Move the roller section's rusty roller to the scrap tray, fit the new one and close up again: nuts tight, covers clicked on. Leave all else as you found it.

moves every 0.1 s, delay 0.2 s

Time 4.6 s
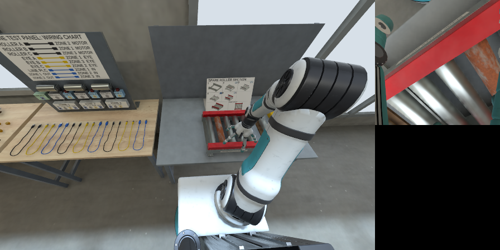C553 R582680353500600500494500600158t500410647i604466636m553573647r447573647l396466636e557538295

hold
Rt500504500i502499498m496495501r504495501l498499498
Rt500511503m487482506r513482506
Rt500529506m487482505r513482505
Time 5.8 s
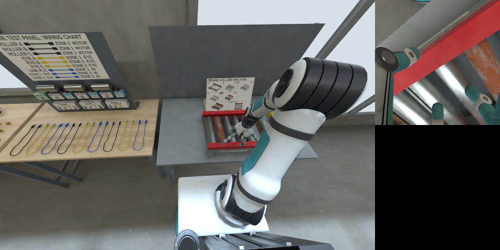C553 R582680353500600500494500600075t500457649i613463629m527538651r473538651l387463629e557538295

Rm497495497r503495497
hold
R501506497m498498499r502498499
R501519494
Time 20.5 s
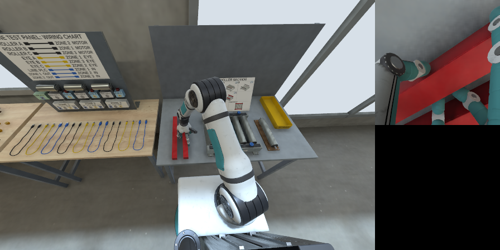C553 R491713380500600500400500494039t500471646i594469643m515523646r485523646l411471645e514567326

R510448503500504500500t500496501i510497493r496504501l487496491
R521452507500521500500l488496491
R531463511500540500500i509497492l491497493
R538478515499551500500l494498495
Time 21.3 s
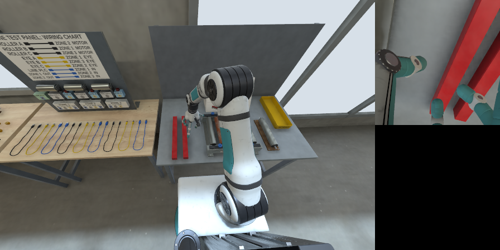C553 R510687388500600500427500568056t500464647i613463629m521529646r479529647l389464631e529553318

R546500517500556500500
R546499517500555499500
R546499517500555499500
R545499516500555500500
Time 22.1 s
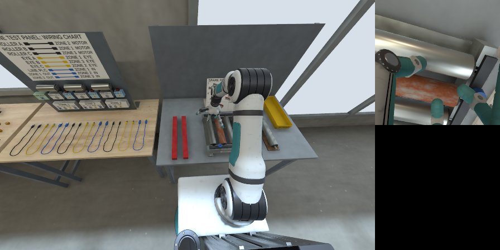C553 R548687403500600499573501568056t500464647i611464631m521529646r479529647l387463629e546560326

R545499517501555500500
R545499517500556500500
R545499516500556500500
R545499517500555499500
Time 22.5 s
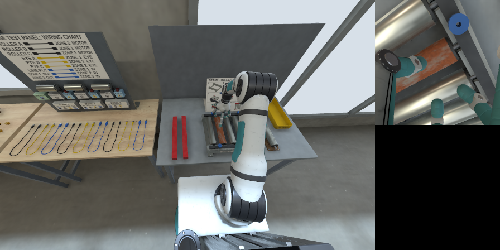C553 R567687411499600500600501493056t500464647i611464631m521529646r479529647l387463629e555566330

R545499517500555499500
R544500517501555500500
R543499516501554500500
R539499514500549499500
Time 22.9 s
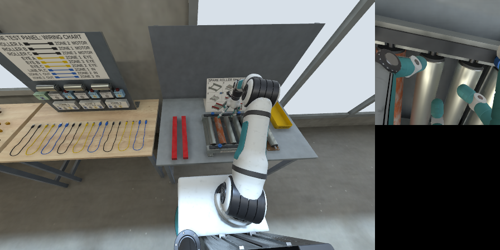C553 R586687419500600499563500422056t500464647i611464631m521529646r479529647l387463629e564576333

R534499512500542499500
R526499509500533499500
R520499507501524500500
R510499503501513500500
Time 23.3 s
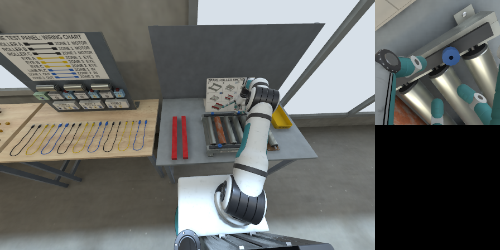C553 R600687425500600500506500400056t500464647i611464631m521529646r479529647l387463629e569584336

R503499500
hold
hold
R499499499500500500500
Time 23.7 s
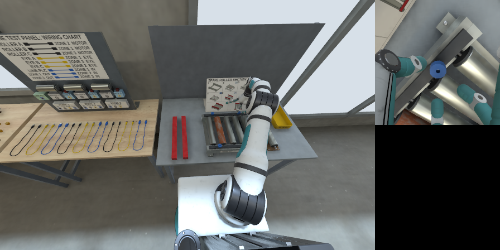C553 R606687427500600500483500401056t500464647i611464631m521529646r479529647l387463629e572589337

hold
Rt500497501i501500499m502503501r499502501l501500501
Rt500484504i494502504m509513504r491513503l508502506
Rt500467505i485505511m520528505r480528504l517506513
Rt500459500i479507513m527537500r473537500l523508514
Rt500465496i483506509m523531496r477531496l519507511
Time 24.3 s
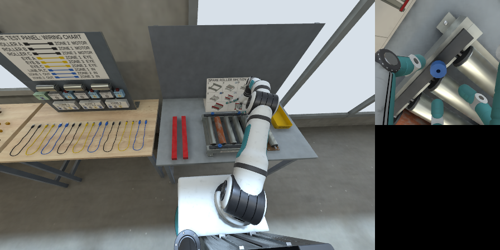C553 R606687427500600500483500401065t500459649i609465633m524533648r476532648l389464631e572589337

Rt500477495i491503503l512504506
Rt500489497
hold
hold
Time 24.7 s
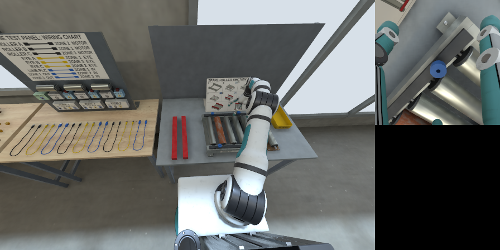C553 R606687427500600500483500401158t500412647i584473649m552571647r448571647l413472646e572589337

Rt500507500i499500499m499499499r502498499l503501499
Rt500522506i480506506m489486505r512485505l516505505
Rt500536507i479507506m487482506r514482506l521507506
Rt500536504i478507504m487482504r513482504l522507504
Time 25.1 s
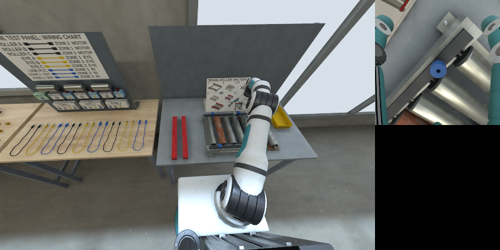C553 R606687427500600500483500401157t500415647i583473647m552571647r449570647l417473647e572589337

Rt500532500i478507502m487482502r513481502l522507502
Rt500522497i478507500m486482500r513481500l522507500
Rt500516496i479507499m487482499r513482499l521507499
Rt500512494i479507497m487482497r513482497l521507497
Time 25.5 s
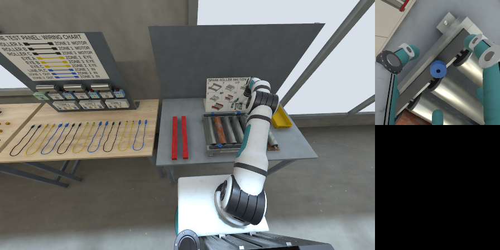C553 R606687427500600500483500401098t500454653i559481653m537551652r464550652l440481652e572589337

Ri482506496m488483496r512484496l521506496
Ri487504496m491487496r509488496l515505496
Rt500501500i492503496m494492497
hold
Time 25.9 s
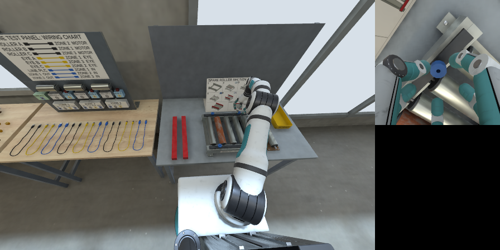C553 R606687427500600500483500401046t500473647i531490650m520527649r481526649l469490649e572589337

Rr501499499
hold
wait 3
R499510498t500499500
R500521498
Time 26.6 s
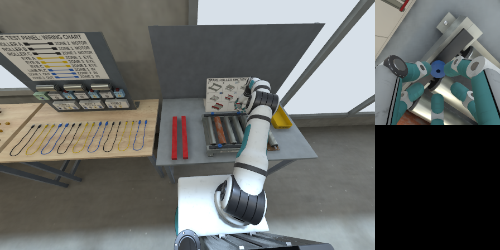C553 R606687427500600500483500401037t500474647i525492646m516522647r485521647l474492647e572589337

R500524498
R500518499
R500509499
hold
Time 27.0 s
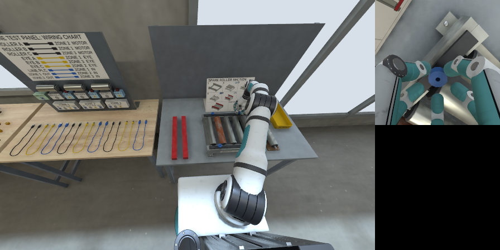C553 R606694427500600500483500401038t500473647i525492646m516522647r485521647l474492647e572593338

hold
R499499499
hold
hold
Rt500504500i497501500m498496500r502497500l504501500
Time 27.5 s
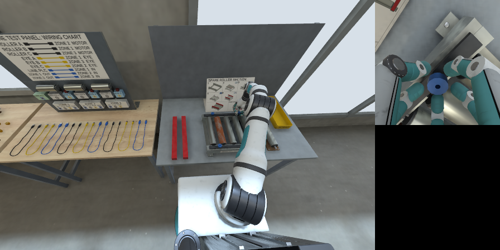C553 R605697427500600500483500401038t500473647i525492646m516522647r485521647l474492647e573594338

Rt500508500i494502500m495494500r504494500l508502500
Rt500511500i491503500m494491500r506492500l510503500
Rt500506499i490503500m496495499r503496500l506502499
R500498499500501500500t500501499i500500499m499499499r504495500l506502499
R500499499500497500500t500506497i494502497m496493496r504495497l507502497
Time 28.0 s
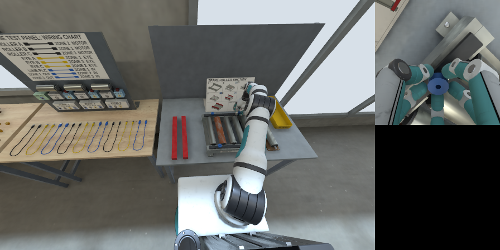C553 R605697427500600500483500401025t500480647i521494647m512517648r488517647l480494647e573594338

R499499499500479499500t500512495i486505492m491486492r509488492l515505492
R500499499500459499500t500514493i482506490m489483489r510486489l517505489
R500498499500449500500r510487490l516505490
R500498499500446500500t500515492i481505489m489482488r511485489l518506489
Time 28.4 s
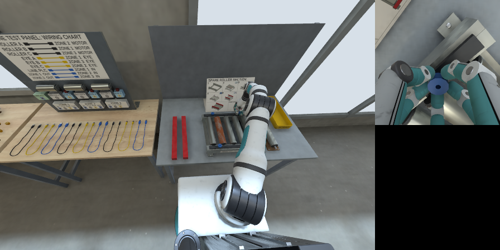C553 R605697427500600500503500400021t500481647i519494647m511516647r489514647l483495647e572594338

R500498499500445500500t500516491i479506487m487480486r513483487l521506487
R500498499500445500500t500517490i478507486m487478485r514482486l522506486
R500498499500446500500
R500498499500446500500
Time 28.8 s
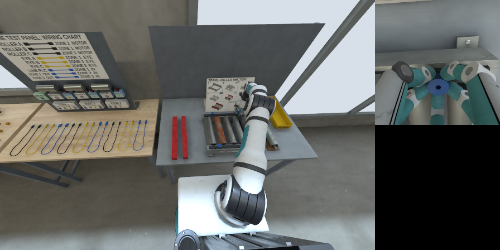C553 R606697427500600500566500425021t500482647i518494646m510516647r489514646l483495647e572594338

R500498499500445500500t500517491m488478485
R499498499500445500500
R499498500500445500500
R499498500500445500500
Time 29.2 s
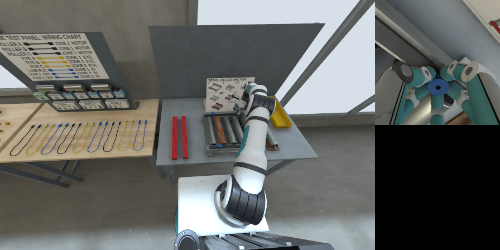C553 R606697427500600500600500506020t500482647i518495646m510516647r489514646l483495647e572594338

R499498499500446500500
R499498499500446500500
R499498499500445500500
R499498499500445500500
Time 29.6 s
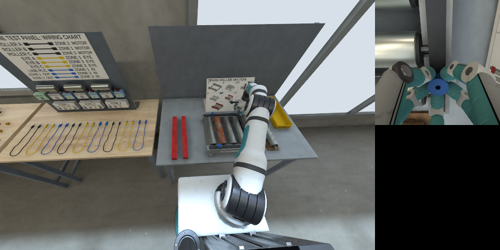C553 R606697427500600500566500575020t500482647i518495646m510516647r489514646l483495647e572594338

R499498499500445500500
R498498499500446500500
R498498499500446500500i479506487m489478485
R498498499500445500500
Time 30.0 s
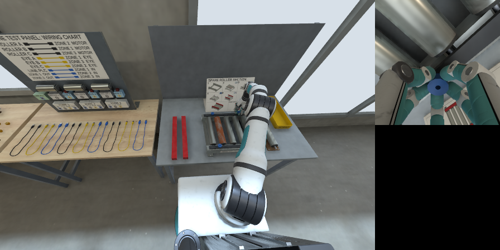C553 R606697427500600500501500600020t500482647i518495646m510516647r489514646l483495647e572594338

R499498498500445500500
R499498498500445500500
R499498498500445500500
R499498498500446500500
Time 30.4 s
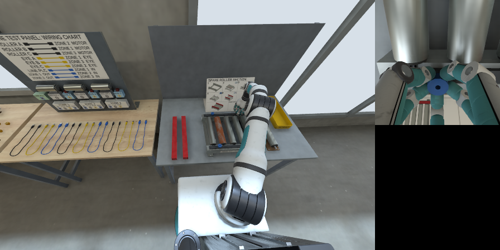C553 R606697427500600500422500563020t500482647i518494646m510515647r489514646l483495647e573594338

R499498498500446500500
R499498498500445500500
R499498498500445500500t500517490i479507487m490478486r515483486l523505486
R499498498500445499500
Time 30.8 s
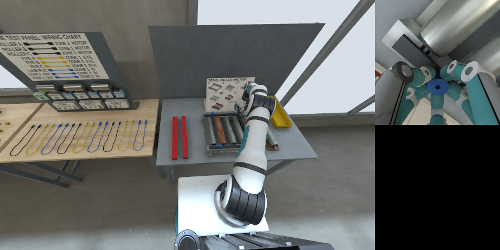C553 R606697427500600500400500498020t500482647i518494646m510515647r489514646l483495647e573594338

R499498498500446499500
R500498498500458500500
R500498498500479500500
R500498498500494500500t500515492i482507489m491481488r512485489l519504489
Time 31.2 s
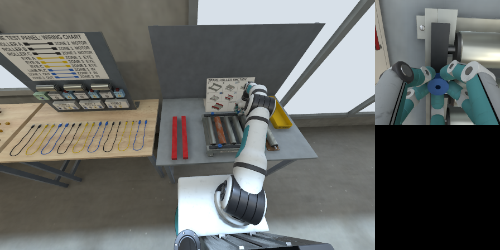C553 R606697427501600500438500421020t500482647i518494646m511515647r490514646l483495647e572594338

Rt500516491i480508488m490479487r513483487l521505487
Rt500517490i479508487m489478486r514482486l522505486
Rt500509496i489504494m494488494r507491494l512503494
Rt500500501i499500500m499500500r501500500l500500501
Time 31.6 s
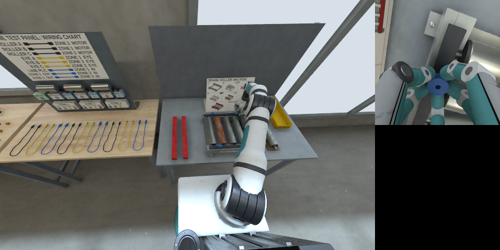C553 R606697427500600500447500415021t500481647i519494646m511515647r490514646l483495647e572594338

Rt500499500i501500500m500501500r500501500l499500500
Rm501500499
R500499499500512500500t500500499i500500499m501500499r500500499l500500499
R500499499500533500500t500499499i501500499r500501499l500500499
R500499499500549500500t500495499i505499499m503504499r497504499l496498499
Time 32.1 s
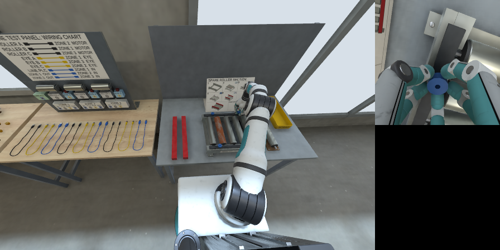C553 R606696427500600500446500416024t500479648i520493647m512517647r489516647l481494647e572594338

R500498499500554500500t500493499i506498500m503505500r495505500l493497499
R499498499500554500500t500495499i504499500m503504500
R499499499500554500500t500499500r498502500l497499500
R499499499500555500500
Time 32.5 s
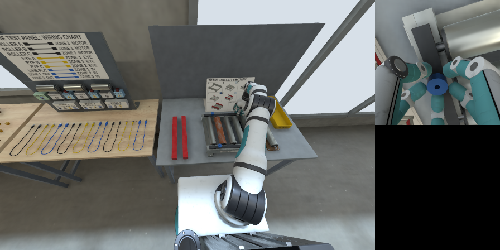C553 R606696427500600500402500480036t500473646i525492646m515521647r485521646l475492646e572594338

R500499499500555500500
R500499499501555500500
R500499499501554500500
R499498499500554500500
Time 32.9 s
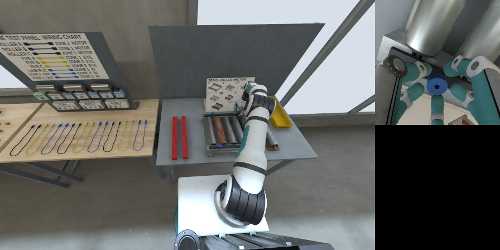C553 R606696427500600500418500557036t500474646i525492646m515521647r485521646l475492646e572594338

R499498499500555500500
R500499499500555500500
R500499499500554500500
R500499498500554500500
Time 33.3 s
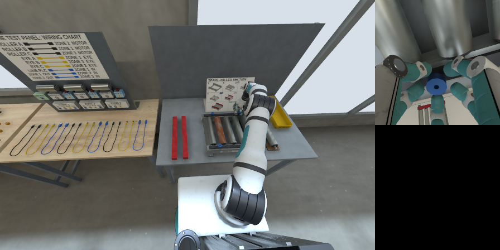C553 R606696427500600500484500599036t500474646i525492646m515521647r485521646l475492646e572594338

R499499499500554500500
R500498499500555500500
R500499499501555500500
R500499498501554500500
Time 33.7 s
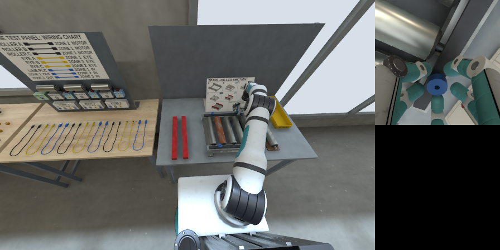C553 R606696427500600499551500586036t500474646i525492646m515521647r485521646l475492646e572594339

R499499499500554500500
R500498499500555500500
R500499499500555500500
R500499499501554500500
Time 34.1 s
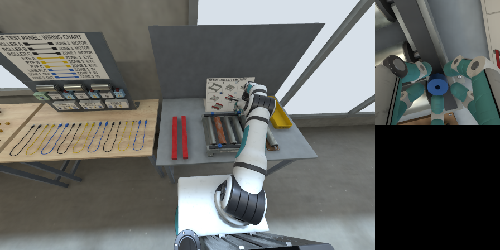C553 R606696427500600500599500513036t500474646i525492646m515521647r485521646l475492646e572594338

R499499499501554500500
R499498499500555500500
R500498499500555500500
R500499499500554500500
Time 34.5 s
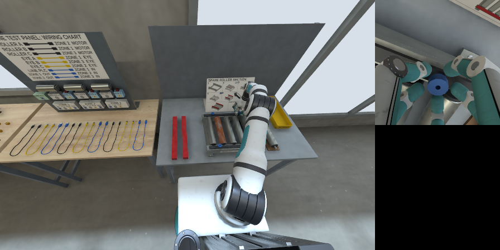C553 R606696427500600500584500446036t500474646i525492646m515521647r485521646l475492646e572594338

R500499498500554500500
R499499498500554500500
R499499499500550500500
R500498499500530500500
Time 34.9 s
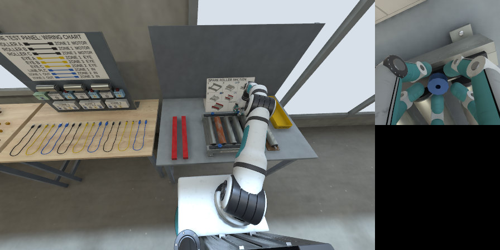C553 R606696427500600500520500402036t500474646i525492646m515521647r485521646l475492646e572594338

R500499499500511500500
hold
hold
Rt500502500i499500500m499498500l501500500
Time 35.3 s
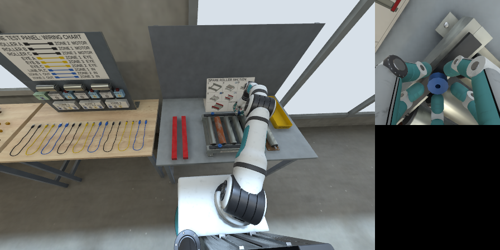C553 R606696427500600500483500402036t500474646i525492646m515521647r485521646l475492646e573594338

R500498499500496500500t500505500i496501500m497496500r503497500l505501500
R500498499500478500500t500508500i493502500m495493500r505494500l508503500
R500499499500459500500t500510500i490503500m494492500r506491500l510503500
R499499498501449500500t500505500i491503500m497496500r502496500l505502500
R499499498501446500500t500499499i498501500m500499499r500501500l500500499
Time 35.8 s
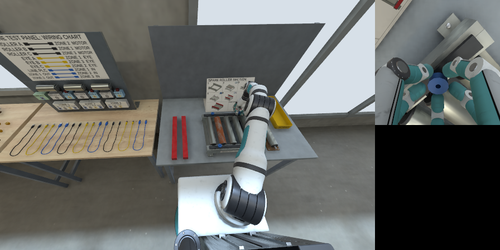C553 R606696427500600499504499400025t500480647i521493646m512517647r488517646l480493647e573595339

R499500498500446500500t500506496i495502496m495492495r504495496l506502496
R499500499500446500500t500511494i488504492m491486491r509489492l513505492
R499499499500445500500t500515492i483505489m488482488r512485489l518507489
R500499499500445500500t500514493r511485490l517506490
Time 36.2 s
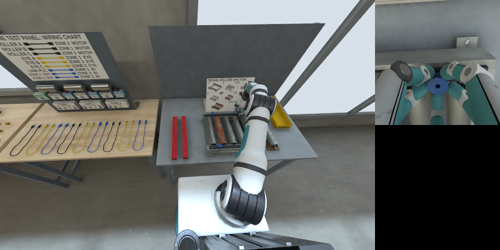C553 R606696427500600500567500425024t500480647i518494647m511517647r488516647l482494646e572594338

R500499499500445500500
R500498499500445500500
R499498499500445500500i485505491
R499498499500446500500
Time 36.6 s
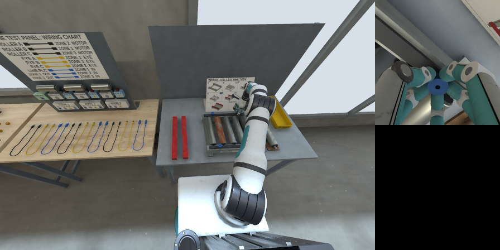C553 R606696427500600500600500496021t500482646i517494645m511516647r488515646l482495646e573594338

R500498499500446500500
R500498499500445500500
R500498499500445500500
R499499499500445500500
